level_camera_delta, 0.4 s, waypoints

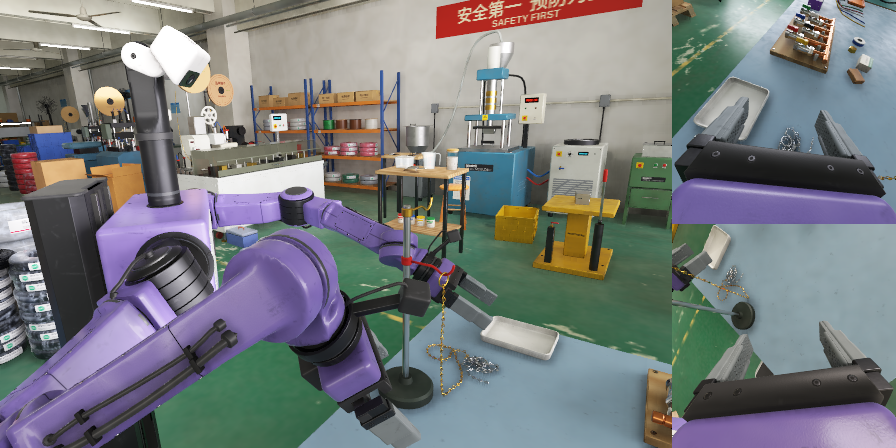R 46 300 380, 46 81 37, 20 31 -93, 94. L 284 382 718, 78 50 -37, -43 0 -90, 94. Camera 494, -1 26 96, 100 4 0

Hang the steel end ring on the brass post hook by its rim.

R500500500 L483539484506493513500
